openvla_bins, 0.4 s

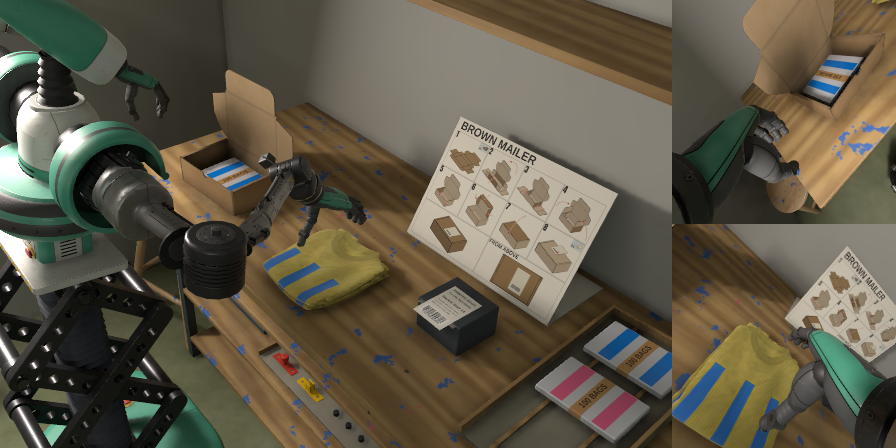R -18 14 1596, 0 81 58, 75 -38 54, 96, tips 16 -24 116, 21 117 117, 4 118 118, -13 118 114, -28 113 96. L -494 -289 1975, 0 83 56, -95 17 -25, 45, tips 15 -17 125, 21 -77 125, 4 -77 125, -13 -78 122, -27 -80 109. Base. Camera 1060, 0 -82 -58

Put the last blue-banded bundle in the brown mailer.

128 128 128 128 128 128 255 128 128 128 128 128 128 128 128 128 128 128 128 128 128 128 128 128 128 128 128 128 120 128 128 128 128 128 128 128 128 128 128 128 128 128 128 128 129 107 128
